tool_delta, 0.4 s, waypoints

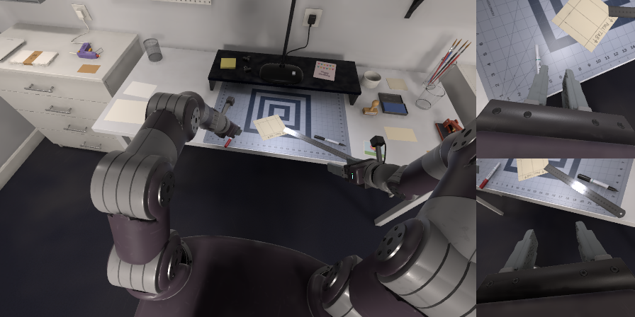R 332 616 387, -25 71 66, 95 5 30, 62. L -10 698 607, 38 79 48, 75 4 -66, 25. Camera 786, 0 83 56, 100 0 0

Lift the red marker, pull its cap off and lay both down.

R500500500 L462480494507495484509
